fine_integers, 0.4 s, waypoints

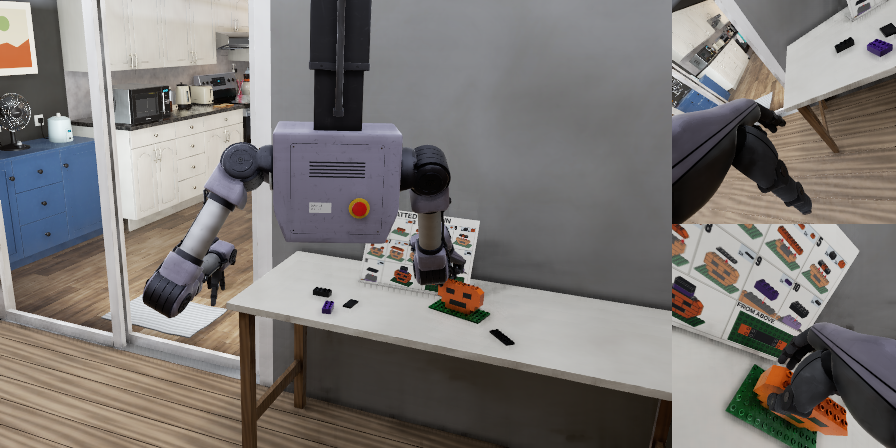R 582 -411 99, 0 0 -100, 77 -64 0, 45, tips 15 17 124, 23 77 125, 5 76 125, -11 40 66, -27 38 59. L 330 350 148, 0 0 -100, -100 0 0, 96, tips 15 12 123, 26 -105 124, 5 -106 125, -16 -106 122, -40 -102 103. Base. Camera -1423 39 929, 95 -3 -30, -2 -100 2
58203,-41145,9941,-28410,-13361,-83,4463,1480,1693,12408,2317,7672,12549,500,7639,12526,-1129,3978,6554,-2712,3795,5908,33008,34989,14812,-22219,22196,2,9600,1503,1199,12308,2592,-10543,12443,500,-10621,12530,-1612,-10639,12166,-3973,-10205,10317,0,0,0

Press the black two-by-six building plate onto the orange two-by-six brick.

58193,-41129,12305,-28410,-13361,-83,4465,1476,1705,12409,2346,7719,12547,500,7651,12524,-1130,3973,6584,-2742,3798,5863,33007,34990,14807,-22219,22196,2,9600,1500,1194,12310,2592,-10540,12445,500,-10616,12531,-1612,-10641,12165,-3972,-10202,10318,0,-4,-1
